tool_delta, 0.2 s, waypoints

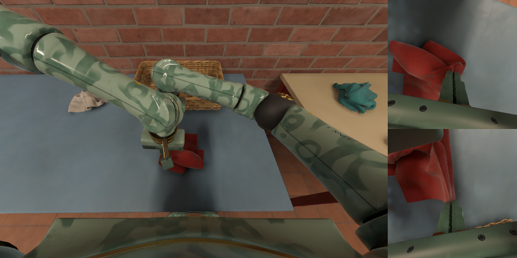R -98 411 306, -13 99 -1, -99 -13 -2, 2. L -96 411 178, -13 99 -1, -99 -13 0, 2. Base. Head 0 56. Camera 497, 0 83 56, 100 0 0

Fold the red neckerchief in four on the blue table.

R500514520496500500500 L500513519497500500501 B500500500
